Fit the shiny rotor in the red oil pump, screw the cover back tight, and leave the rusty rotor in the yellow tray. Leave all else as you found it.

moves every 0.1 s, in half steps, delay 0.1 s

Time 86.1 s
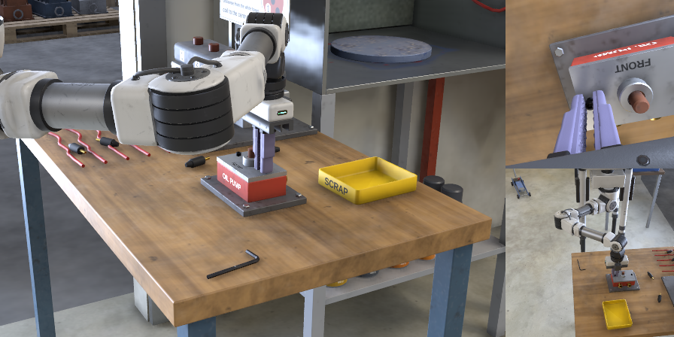C520 R507614555500600501451499587011e485560467

hold
hold
R500500500500502500500
R503494499500520500500
R503484497498540499500
R503474499500568500500
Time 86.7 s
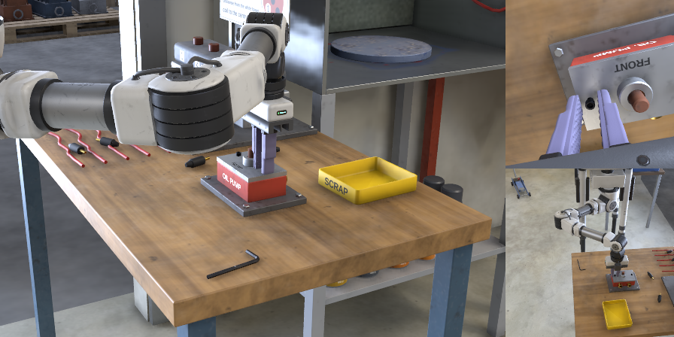C520 R508613555500600500459499591018e485559467

R500470500500590500500
R499468502500602500500
R498468506500606500500
R492472514502608501500
R489478521502608501500
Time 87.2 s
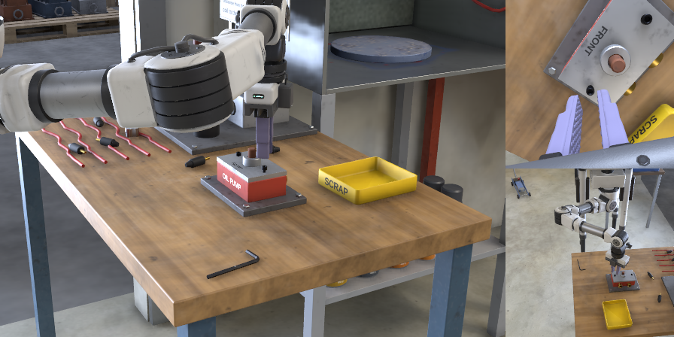C520 R507605556500600500548500588018e484551469

R483486530500606500500
R481494535500606500500
R479498539502606501500
R479500539502606501500
R478500541500608500500
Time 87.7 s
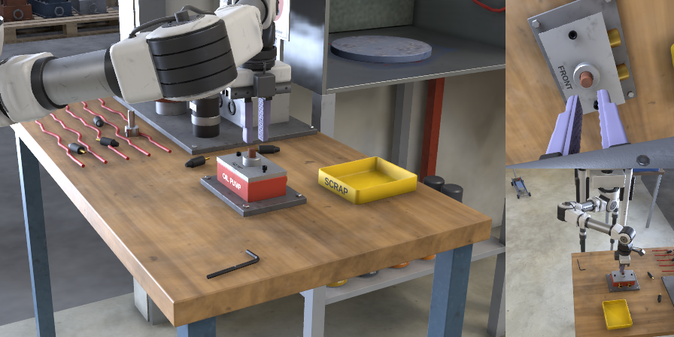C520 R503603564500600500597500523018e485544476

R477500543500608500500
R479502539502606501500
R481504533502606501500
R485508524500608500500e503494523
R489510519500608500500e509514515
